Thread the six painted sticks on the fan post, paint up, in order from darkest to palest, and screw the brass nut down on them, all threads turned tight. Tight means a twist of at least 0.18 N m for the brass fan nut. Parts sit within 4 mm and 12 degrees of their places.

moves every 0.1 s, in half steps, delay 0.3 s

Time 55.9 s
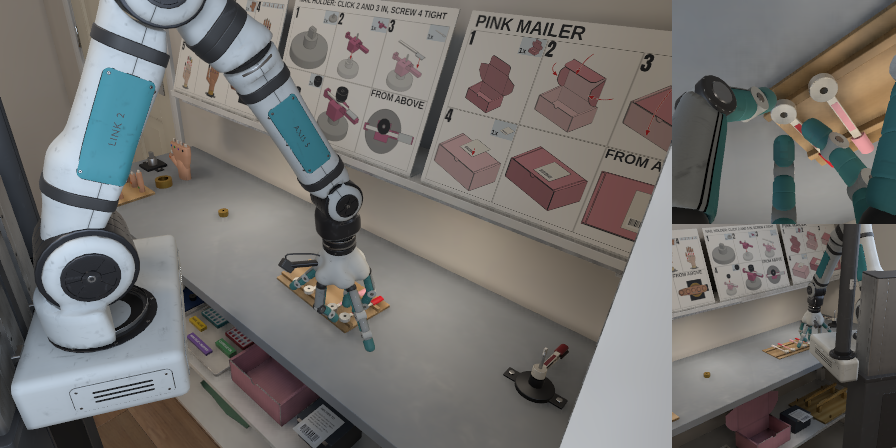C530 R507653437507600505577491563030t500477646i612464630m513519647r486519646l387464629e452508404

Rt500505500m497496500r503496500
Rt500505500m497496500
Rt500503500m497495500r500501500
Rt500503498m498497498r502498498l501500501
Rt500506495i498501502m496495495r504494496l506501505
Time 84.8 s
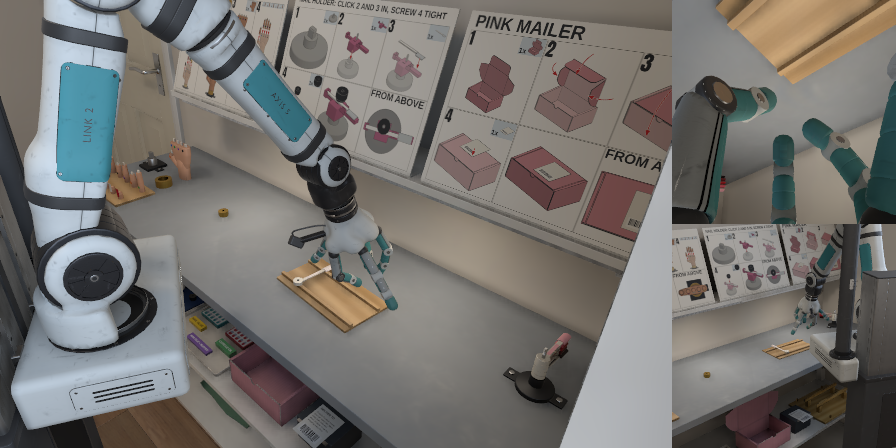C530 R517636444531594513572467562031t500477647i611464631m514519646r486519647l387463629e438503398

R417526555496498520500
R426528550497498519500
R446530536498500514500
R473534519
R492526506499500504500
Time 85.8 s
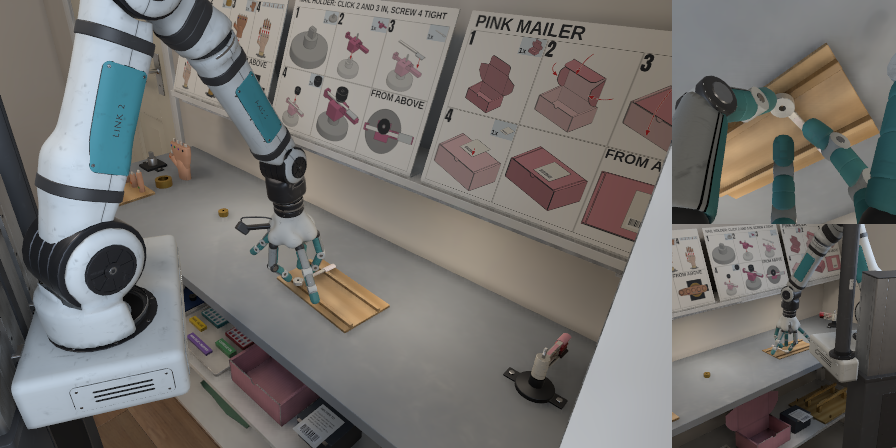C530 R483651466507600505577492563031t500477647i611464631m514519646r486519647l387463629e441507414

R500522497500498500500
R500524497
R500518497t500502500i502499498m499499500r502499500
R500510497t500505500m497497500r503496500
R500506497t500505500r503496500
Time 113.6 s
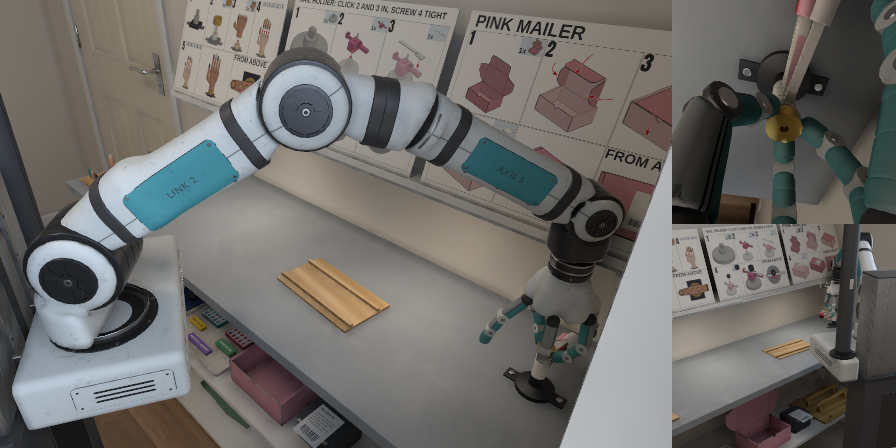C530 R588639398501600501507501400022t500482646i589471645m511516646r489516646l410471645e493538391

R497498500500602500500t500508496m493494495r505494496
R497498500503586500500t500503498m497497498r502497498
R497498500503566500500t500499500m500501500r499500500
R497498500500538500500r499500500
Rm500501500r499501500
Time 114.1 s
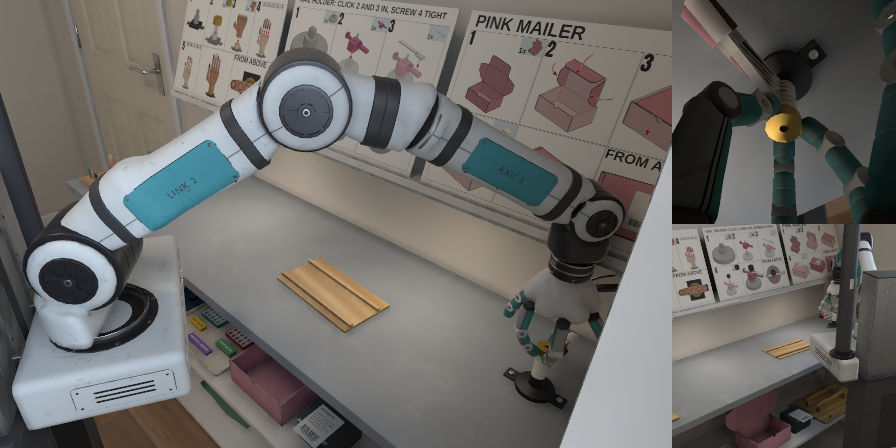C530 R588639398501600501422501438022t500482646i589471645m511515646r489515646l411471645e493538391

R498498499500502500500t500499500m500501500
Rt500498500i503499499m501502500r498502500l497499498
R498498499t500497499m501503499r498503500
Rt500498500i504499498l496499498
R500498500500482500500t500498500i511496493m501501500l489496494
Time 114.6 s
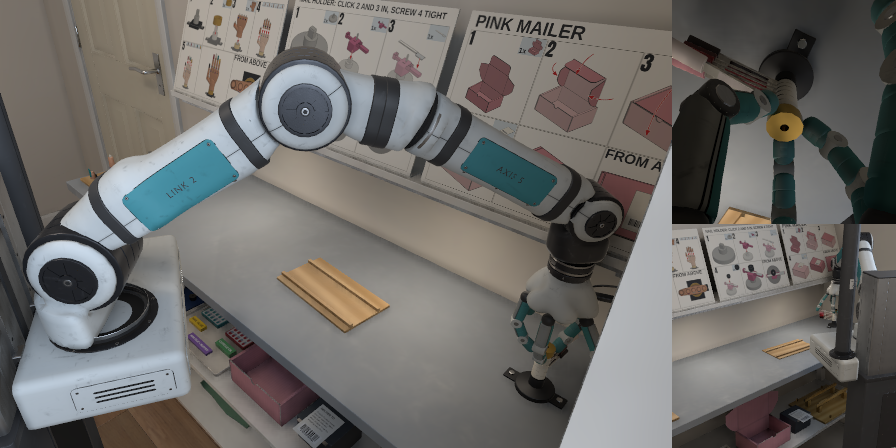C530 R588639398501600501403502475026t500479646i589471645m513517647r488517646l411471645e493538391

R500496500498442499500i513496492l487496492
R498496499498412499500i512496492l488496491
R498496499498402499500i509497494l491497493
R498498499498398499500i507498494l492497493
R498498499498396499500i506498495l494498495
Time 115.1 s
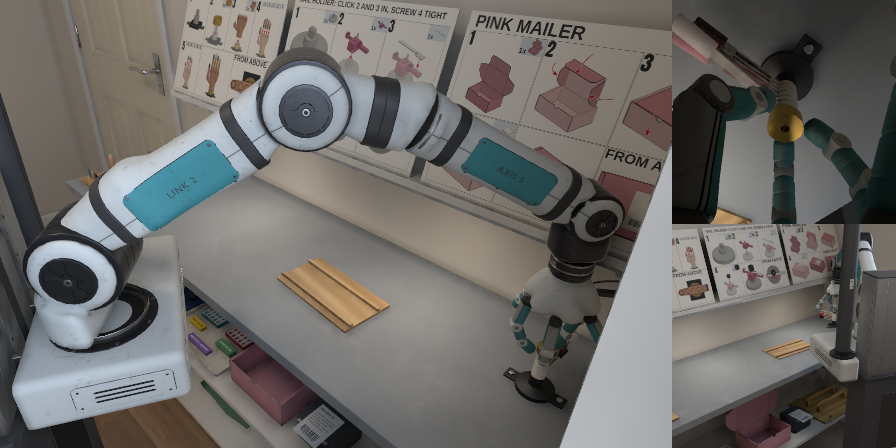C530 R588639398501600501414502448032t500476646i602467637m515520646r486519646l398467638e493538391

R498498499500398500500
R498498499500398500500
R498498499498398499500i501500499
R498498499500398497500
R498498499498398499500
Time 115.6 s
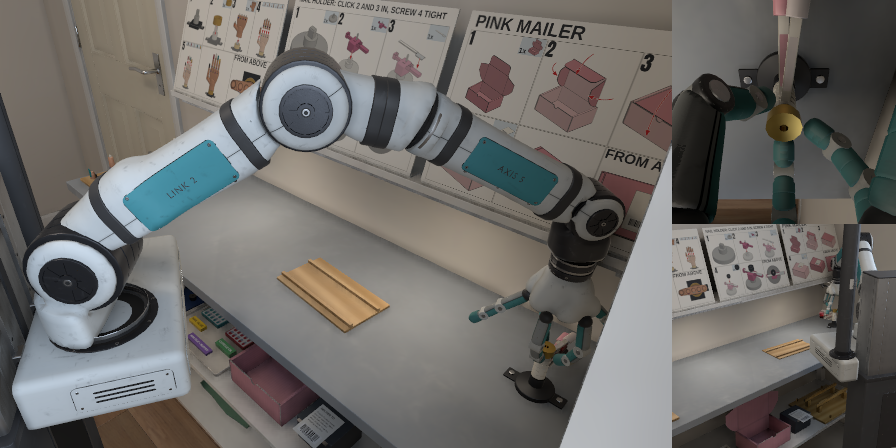C530 R588639398501600501484501401033t500476646i612463630m515520647r486519646l388463630e493538391

R497498497498398499500
R497498500500396500500
R498498499500396500500
R498498499498398499500
R498498499498398499500
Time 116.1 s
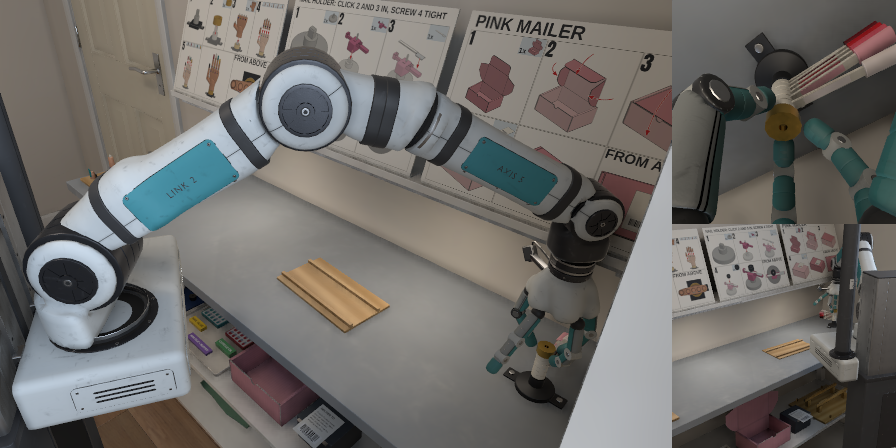C530 R588639398501600501579500438033t500476646i613463629m515520647r486519646l388463629e493538391

R497498500498398499500
R498498499498398499500
R498498499498398499500
R498498499498398499500
R497498500498396499500
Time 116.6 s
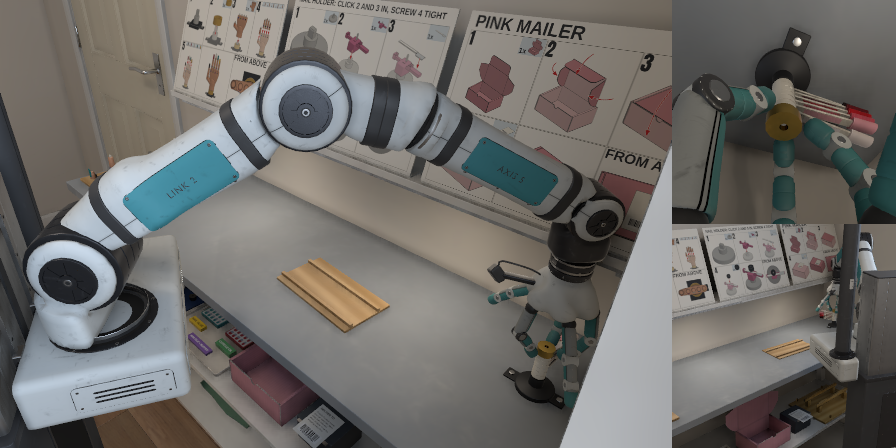C530 R588639398501600501595499530033t500476646i613463629m515520647r486519646l388463629e493538391

R499498502500396500500
R500498500500398500500
R498498499500398497500
R497498497500398497500
R497498497498398499500
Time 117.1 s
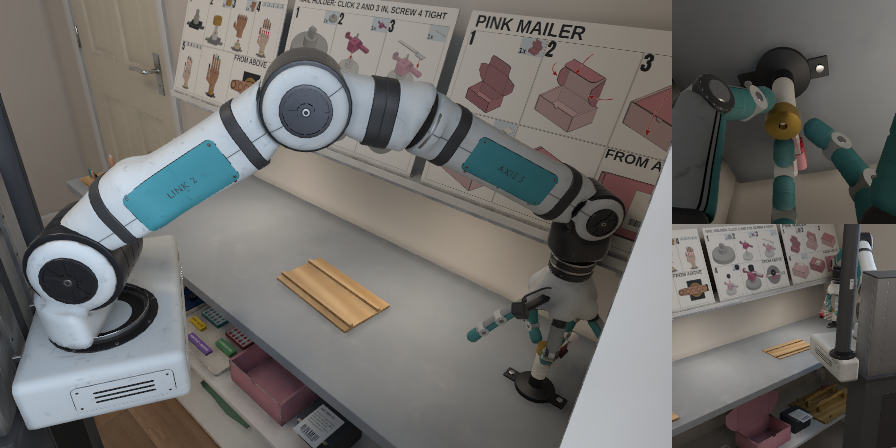C530 R588639398501600501528499596033t500476646i613463629m515520647r486519646l388463629e493538391

R498498499498398499500
R499498502498398499500
R498498499498398499500
R498498499498402499500t500501500m499499500r501499500
R498498499500420497500t500504500m497496500r503496500
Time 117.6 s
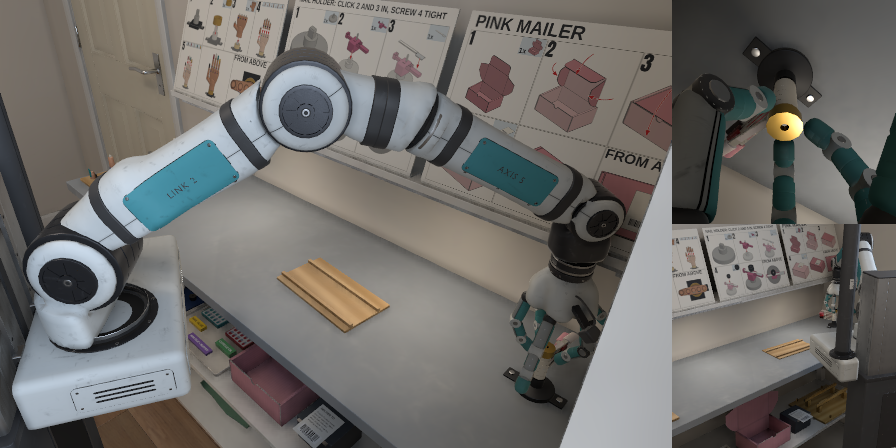C530 R588639398501600501437500578033t500476646i613463629m515520647r486519646l388463629e493538391

R497498500501452498500
R498498499500514500500t500504500m497496500r503496500
R498498499500570500500t500504501m497496500r503496500
R498498499502596501500t500504501m499500500r500500499
R498498499502602501500t500502499m497498498r502497498
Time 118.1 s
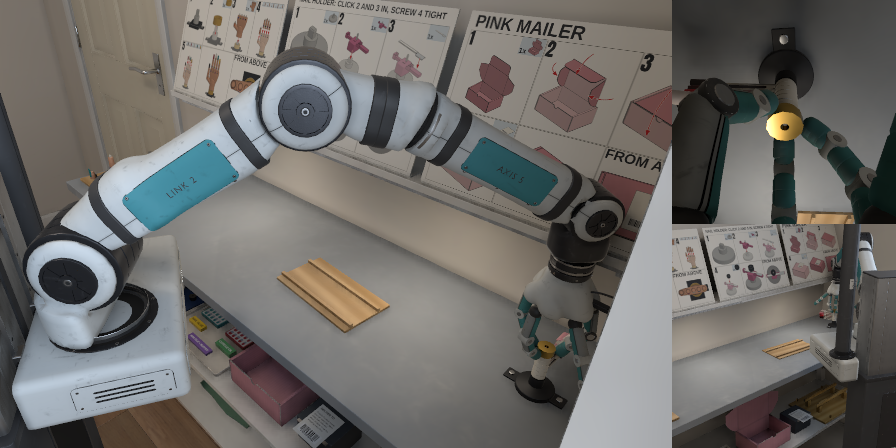C530 R588639398501600501403501523025t500479646i613463629m513517647r488517647l388463629e493538391

R498500499502604501500t500506496i497501503m494495496r504494497l502501502
R497498500502604501500t500509494i494502505m492491494r506491495l505502505
R498498499502602501500t500510494i494502505m492492494l506502506
R500498500502602501500i494502505r506492495l506502505
R500496500502604501500i494502505m492493495l507502506
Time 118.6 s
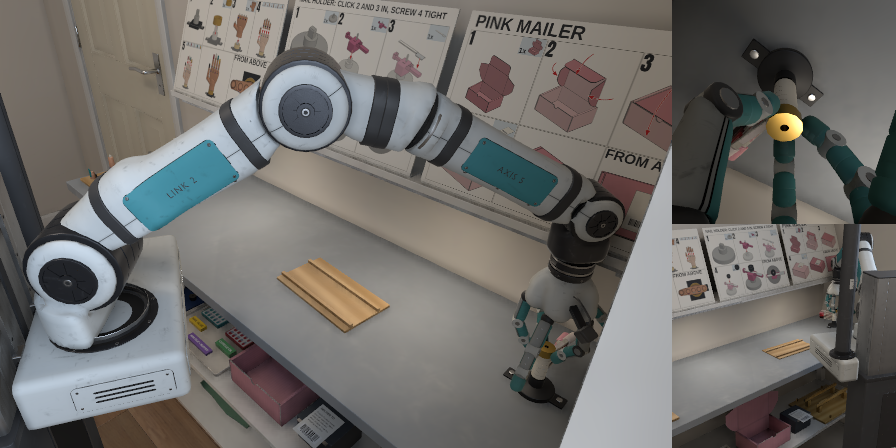C530 R588639398501600501458499591023t500481647i611464630m513515647r489515647l388464630e493538391

R498496499502604501500i494502504r506493496l505502504
R498496499502602501500i494502504l503501502
R500496500502602501500i494502504
R500498500502602501500i493502504l501500501
R497498500502602501500i493502504l503501502
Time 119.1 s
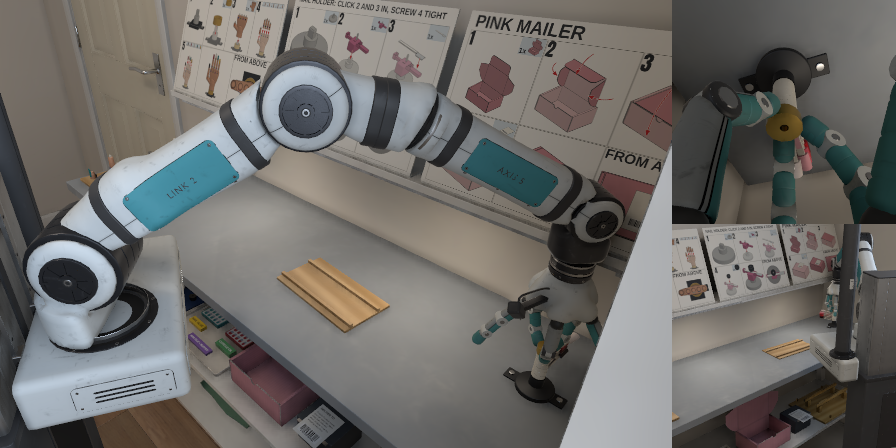C530 R588639398501600501552498586022t500481646i601467638m512515647r489515646l398467639e493538391

R497496500502602501500i493502504
R500496500502604501500
R500498500502604501500
R498498499500602500500
R498498499500602500500
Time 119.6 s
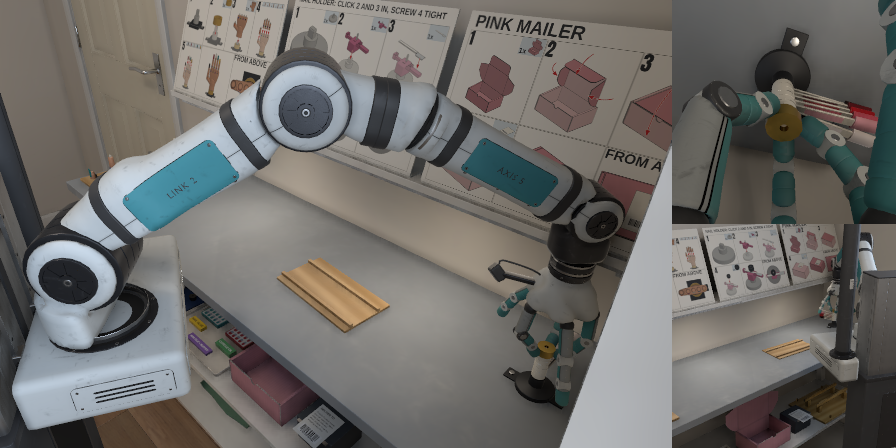C530 R588639398501600501600499506022t500481646i592470644m512515647r489515647l402468641e493538391

R498496499502602501500
R498496499502604501500
R500498500502604501500
R499498502503602500500
R498498499503602500500
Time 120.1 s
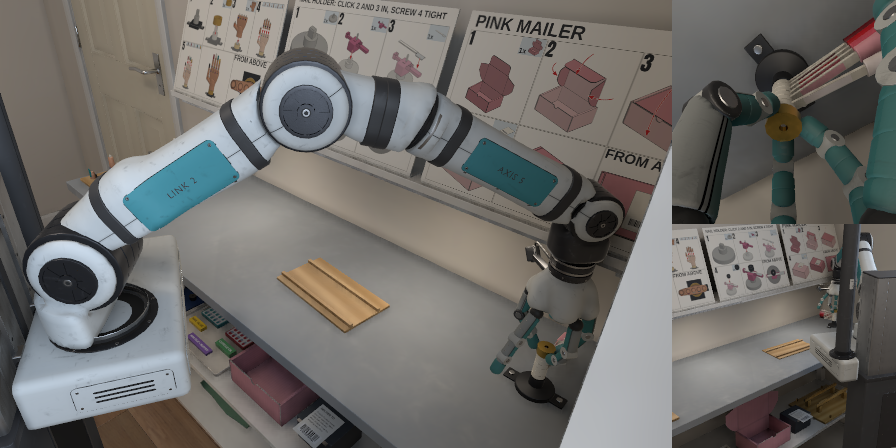C530 R588639398501600501561500421022t500481646i590471645m512515646r489515646l402468641e493538391

R498498499502602501500
R500498500502604501500
R499498502500604500500
R497498500500602500500
R498498499502600501500t500509495i499500500m494494496r506494496l501500500
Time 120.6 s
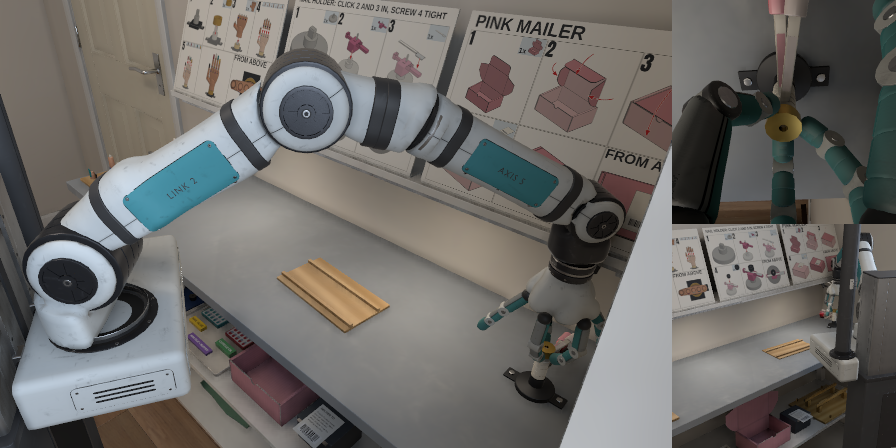C530 R588639398501600501469501405022t500481646i590471645m512515646r488515647l402468641e493538391

R500498500503586500500t500504498m497498498r503498498
R500498500500566500500t500499500i501500500m499500500r499500500l499500500
R498498499500538500500i501500500m500500499r499500500
R497498500500514500500t500499500m500500499r499500500
Rt500499500m500501500
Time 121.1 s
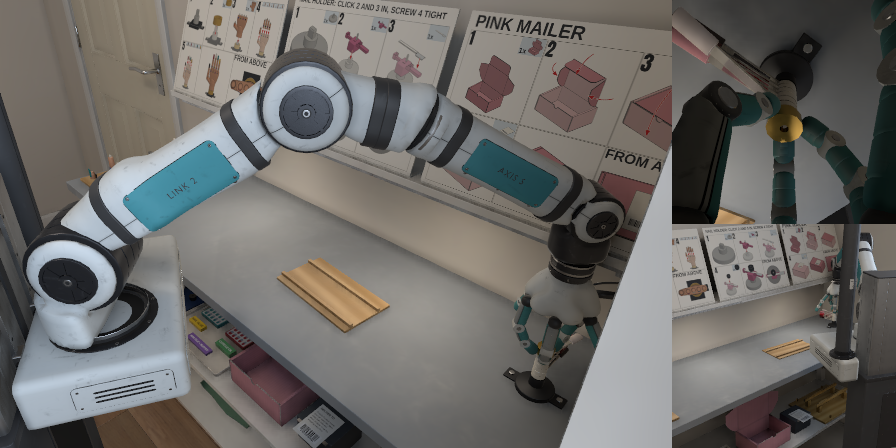C530 R588639398501600501409501458023t500482646i589471645m512516647r489516647l404469642e493538391

Rt500498500m500502500r499501500
R498498499t500497500m501503500r498502500
hold
R498498499500488500500i503499499r498502500l498499499
R498498499500452500500t500499500i512496493r499502500l494498496
R498498499500418497500i516495489
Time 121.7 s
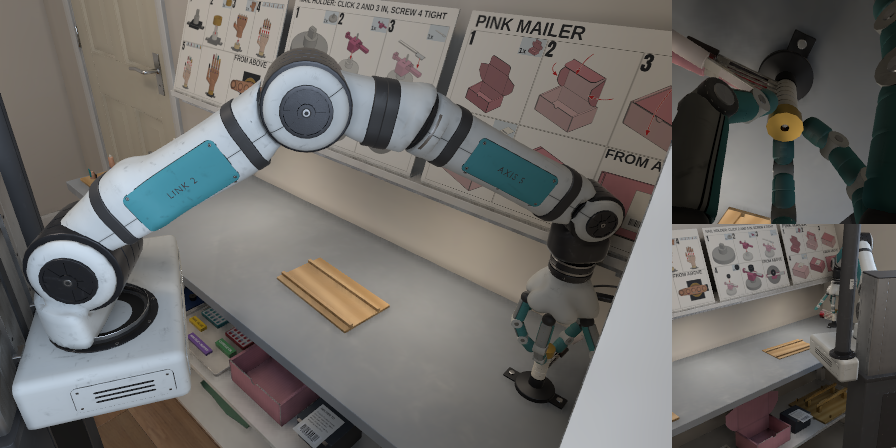C530 R588639398501600501403501474029t500478646i590470645m514518647r487517647l402468641e493538391

R498498499500402497500i514496490r500501500l490497491
R498498499498398499500i510497492
R498498499498396499500i507498494
R497498500498396499500l495498496
R497496500498398499500
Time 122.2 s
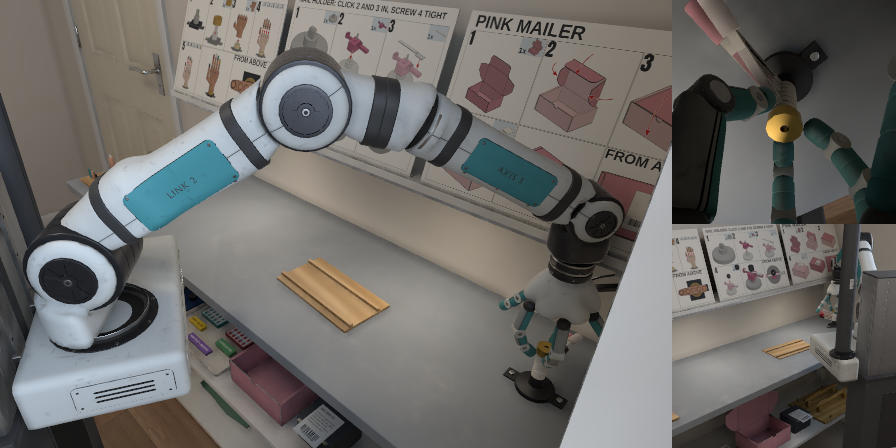C530 R588639398501600501429502429033t500476646i605466636m515520647r485520647l397467638e493538391

R498498499498398499500i502499499
R498498499500398500500l496499496
R498498499500398500500l496499496
R498498499498398499500
R498498499498396499500l498499498
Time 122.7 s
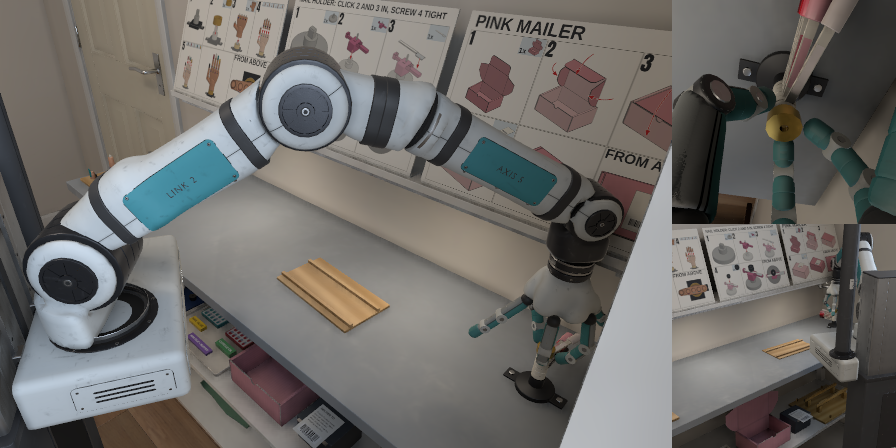C530 R588639398501600501519501402033t500476646i613464629m515520647r485520647l391465633e493538391

R498498499498396499500
R498498499498398499500
R498498499498398499500l496499496
R497498500500398500500
R497498500500398500500
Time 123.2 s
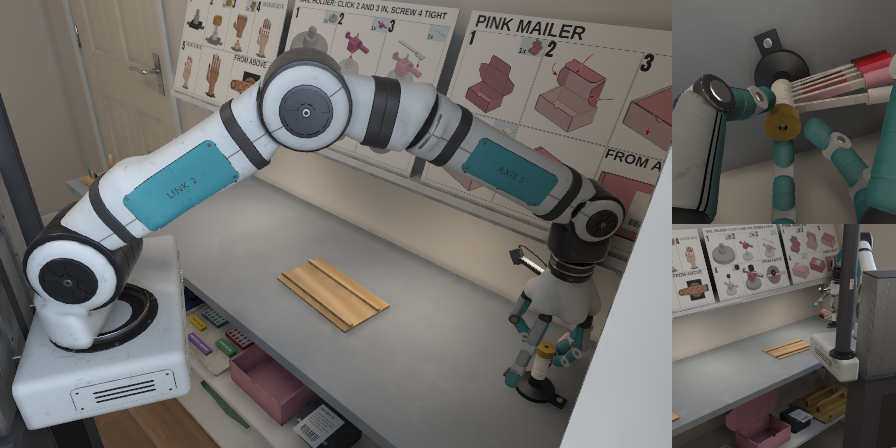C530 R588639398501600501592499461033t500476646i612464630m515520647r485520647l392465633e493538391

R498498499498398499500l498499498
R498498499498396499500
R498498499498396499500
R498498499500398497500l496499496
R498498499498398499500
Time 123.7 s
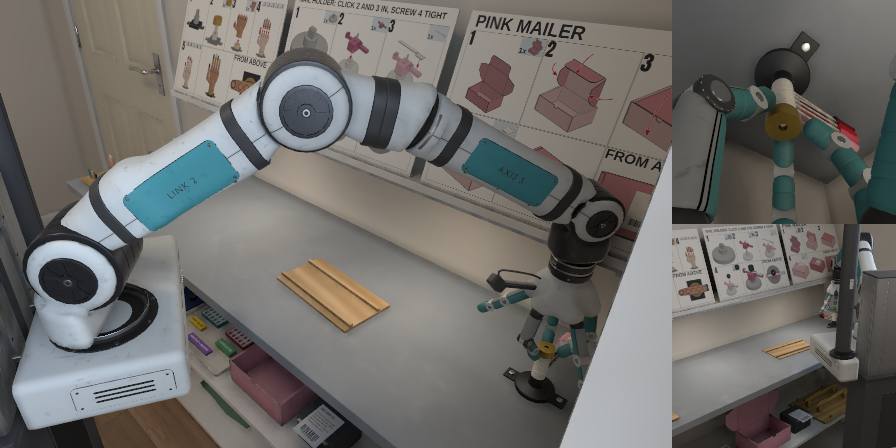C530 R588639398501600501585499553033t500476646i612464630m515520647r485520647l391465633e493538391

R498498499498398499500l497499498
R499498502498398499500
R497498500498398499500l496499496
R498498499498396499500l497499497
R498498499498396499500
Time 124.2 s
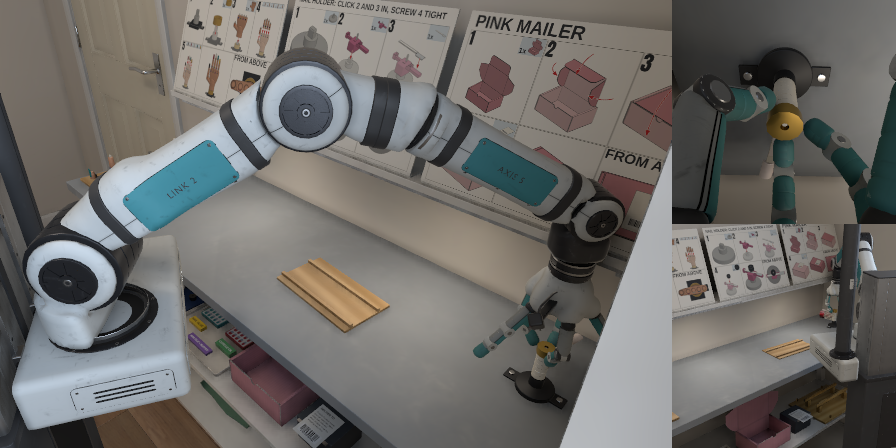C530 R588639398501600501503499600033t500476646i612464630m515520647r485520647l391465633e493538391

R498498499498398499500
R498498499500400500500m499499500r502498500
R498498499500416500500t500504501m497496500r504495500
R498498499501442498500
R497498500501502498500t500505500m497496500r504495500
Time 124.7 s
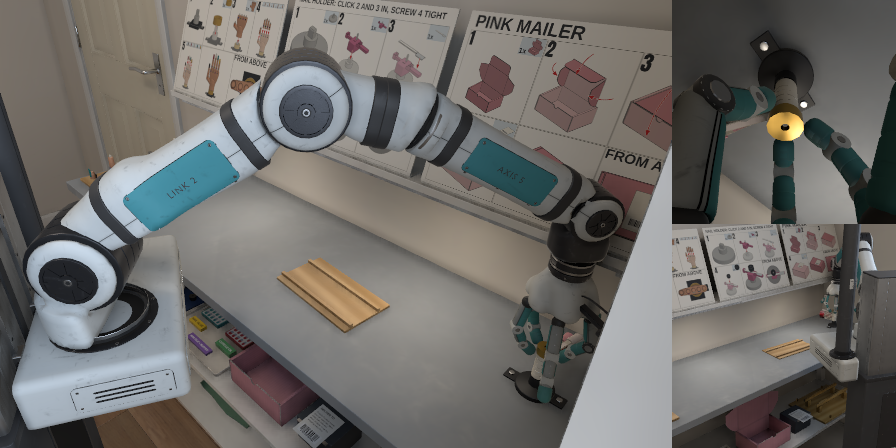C530 R588639398501600501419501559033t500476646i612464630m515520647r485520647l388464629e493538391

R498498499500564500500t500506499m499499499r501499499
R498498499500594500500t500502499m499499499r502498499
R498498499502602501500t500505497i500500499m496496497r503495497l501500501
R497498500502602501500t500508495i498501502m493493495r505491495l506502505
R498498499502602501500t500511494i495502504m491491494r506490494
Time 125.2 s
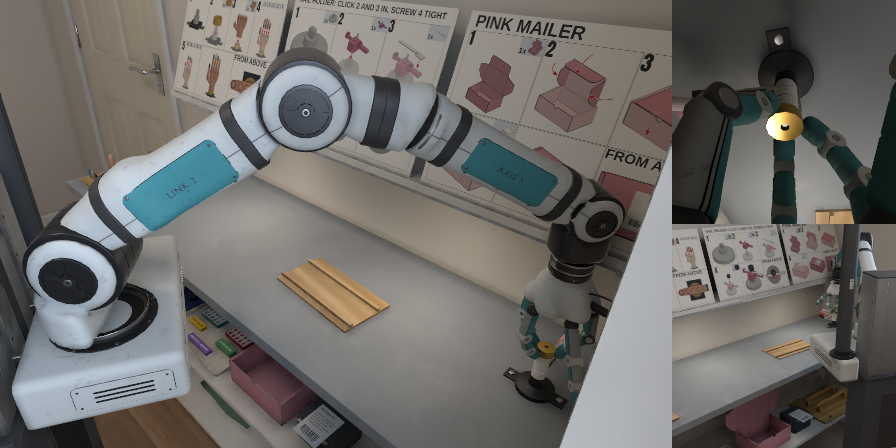C530 R588639398501600501409501541024t500481647i612464630m513516647r489516648l388464629e493538391

R498498499502602501500i494502505m492492495l506502505
R498496499502604501500i494502505l506502505
R497496500502604501500i494502505r507492495l506502505
R497498500502602501500l506502504
R499498502502602501500l506502504
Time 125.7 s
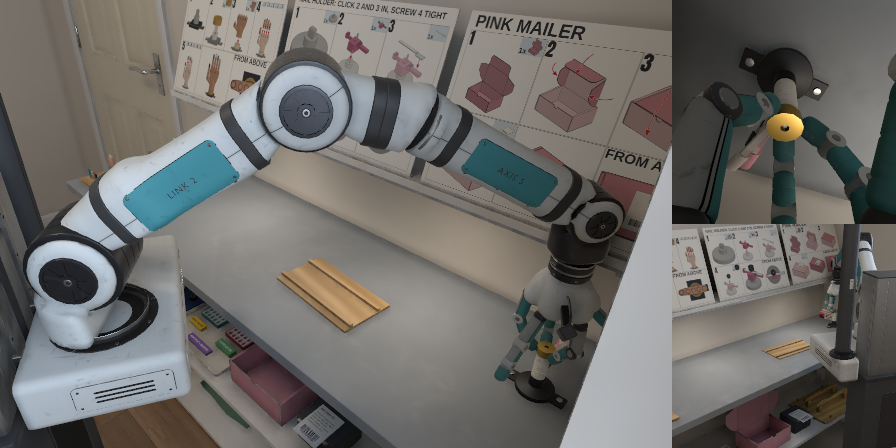C530 R588639398501600501481499598022t500482646i606466635m512516646r489515647l393465634e493538391

R499496502502602501500l507502504
R499496502502602501500l507502504
R500498500502604501500
R500498500502604501500l505502503
R499496502502602501500
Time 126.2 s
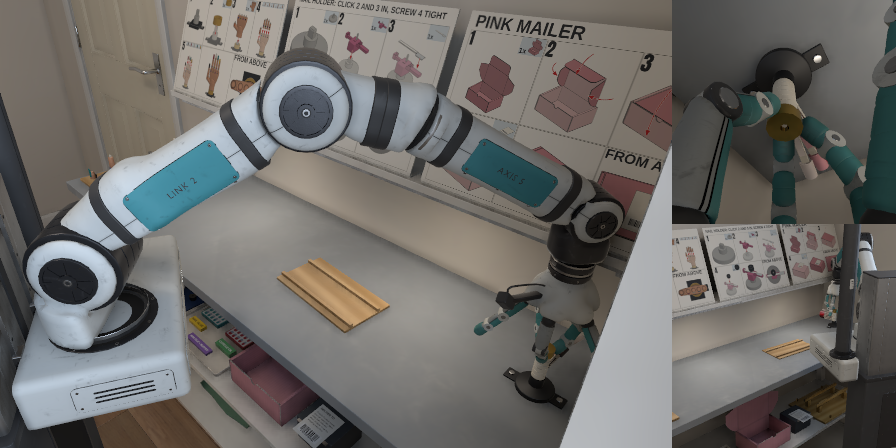C530 R588639398501600501571498571022t500482646i600468640m512515646r489515647l402468641e493538391

R499498502502602501500
R500498500501604498500
R500498500501604498500
R500498500502602501500
R500498500502602501500
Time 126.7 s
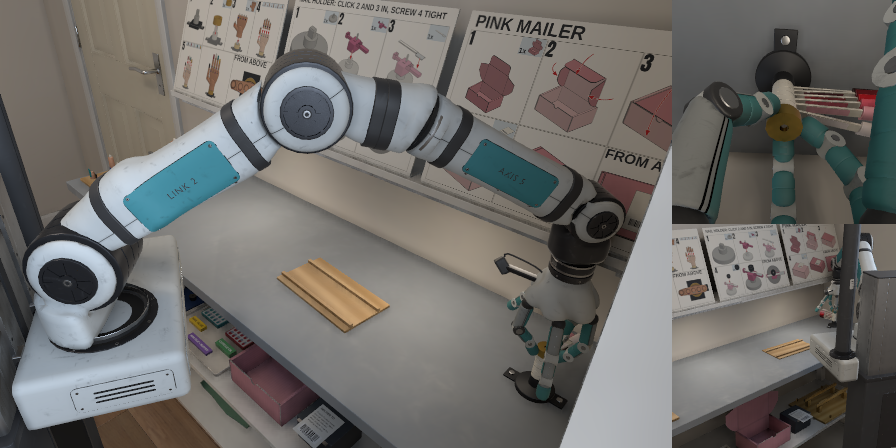C530 R588639398500600501598500481022t500482646i600468640m512515646r489514647l409471645e493538391

R500498500502602501500
R500498500503602500500
R500498500501604498500
R500498500500604500500
R500498500502602501500
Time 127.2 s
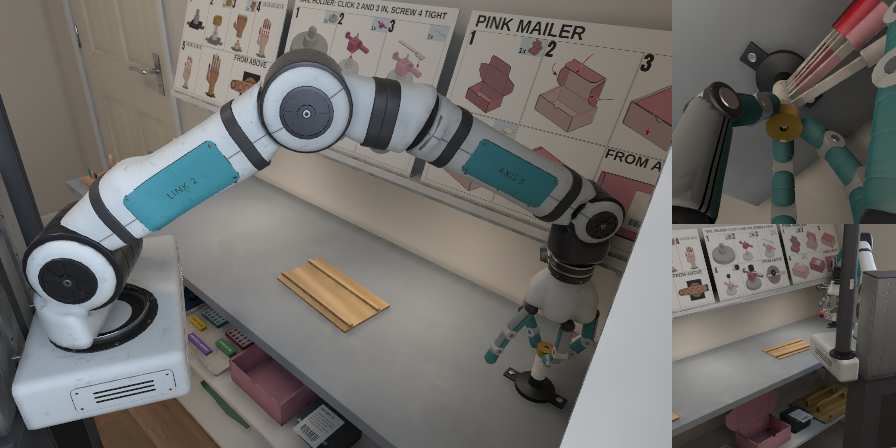C530 R588639398501600501549501413022t500482646i600468640m512515646r489514647l410471645e493538391

R500498500502602501500
R500498500502604501500
R500498500500602500500m494493496
R498498499500590500500t500505498m497496498r504496498
R498498499501570498500t500499500m499500500r499500500
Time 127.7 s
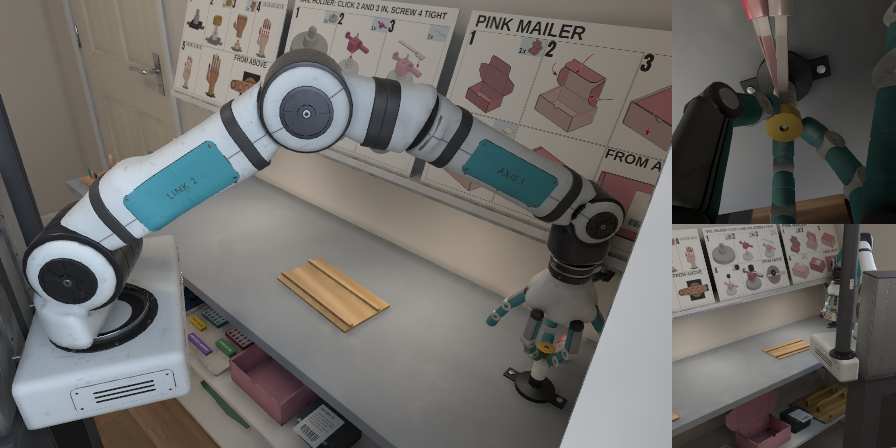C530 R588639398501600501455501411022t500482646i600468640m511516646r489515647l410471645e493538391

R498498499501544498500m500501500r499500500
R498498499500518500500t500499500r499500500
Rm500501499r499500499
Rt500499499m500501499r499501499
Rt500496499m502503499r498503499
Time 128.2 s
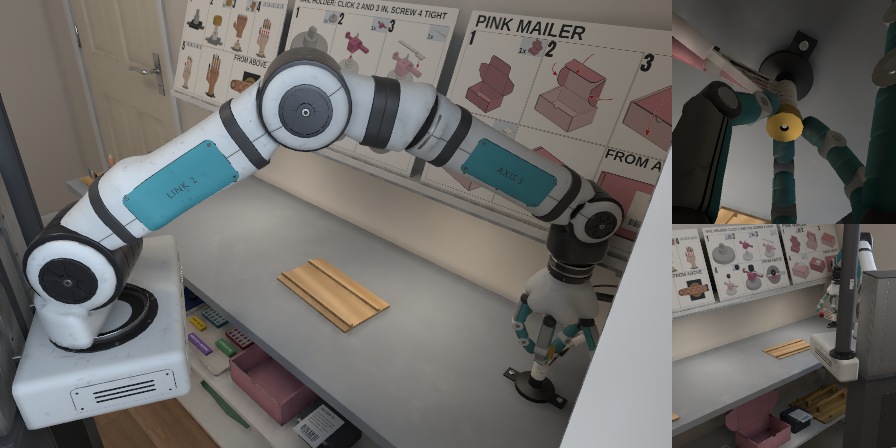C530 R588639398501600501404502472025t500480647i600468640m513516647r488516647l410471645e493538391

Rm502503500r498503500
R498498499500494500500t500498500i502499498m501502500l496499498
R498498499500460500500t500499501i506498495l487496492
R498498499498422499500i510497492l484495489
R498498499500404497500i510497492l485495489
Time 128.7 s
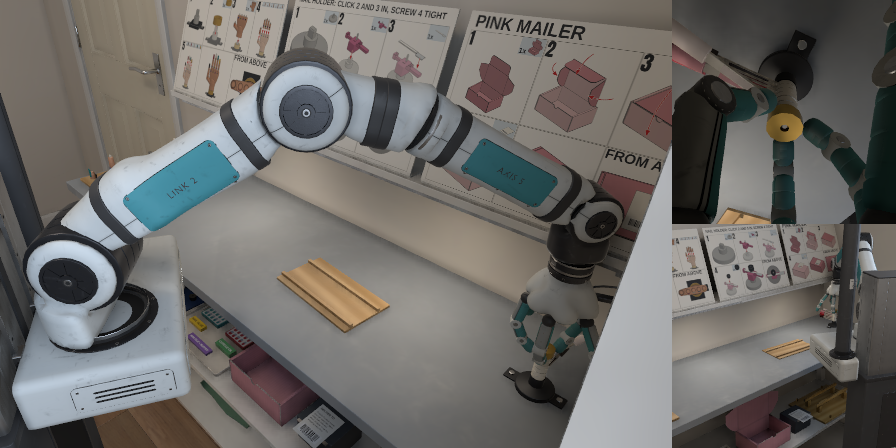C530 R588639398501600501404501474031t500477646i600468640m514519646r486518646l410471645e493538391

R499496502500398497500i507498494l489496492
R498496499498398499500l493497494
R498498499498398499500l497499497
R498500499500398500500i502499498l498500498
R498498499498396499500i503499497l496499497
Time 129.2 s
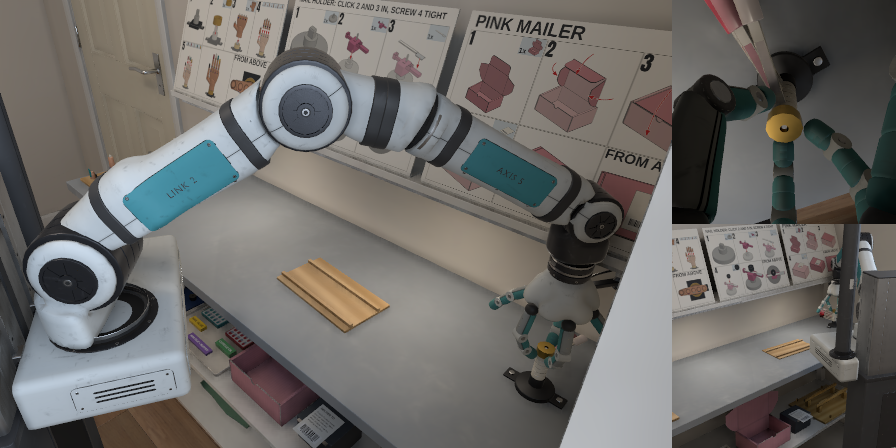C530 R588639398502600501442502419033t500476647i611464631m515520646r485519647l391465632e493538391

R498498499498396499500
R497498500498398499500i502499498l498499498
R498498499498398499500
R498498499498398499500
R498498499498398499500
